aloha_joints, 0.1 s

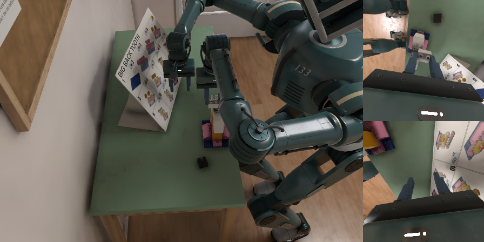R joints 99 53 -100 113 -86 86 -20, 419 -217 829, -1 0 -100, 98 -19 -1, 51. L joints 100 11 -80 104 102 -99 -6, 349 -28 931, 1 1 -100, 98 -18 0, 30. Torso joints 256. Base. Camera 590 683 1694, -12 -64 -76, -97 22 -3
[1.751, 0.185, -1.403, 1.808, 1.786, -1.731, -0.096, 0.28, 1.725, 0.922, -1.741, 1.970, -1.496, 1.498, -0.341, 0.46, 0.256, 0.000, 0.000, 0.000]

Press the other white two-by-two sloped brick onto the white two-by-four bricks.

[1.762, 0.023, -1.419, 1.743, 1.780, -1.690, -0.013, 0.18, 1.723, 0.923, -1.743, 1.971, -1.502, 1.495, -0.339, 0.46, 0.257, 0.000, 0.000, 0.000]
